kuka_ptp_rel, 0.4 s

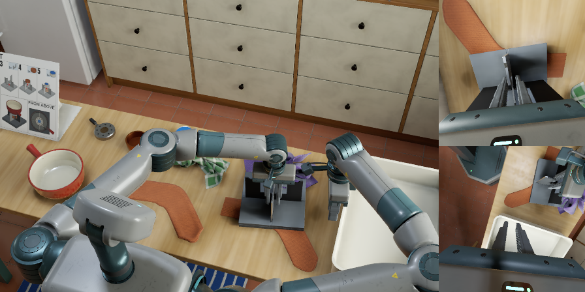R joints 122 68 -108 118 -75 95 -53, 488 -399 257, 0 0 -100, 98 19 1, 22. L joints 87 -14 -100 57 -88 80 -99, 627 -198 46, 1 0 -100, -19 98 0, 22. Torso joints 673. Base. Camera -402 -440 1522, 61 25 -75, 32 -95 -5

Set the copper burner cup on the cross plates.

L: PTP_REL {A1 3.41, A2 0.54, A3 2.05, A4 1.50, A5 1.91, A6 2.74, A7 0.60}
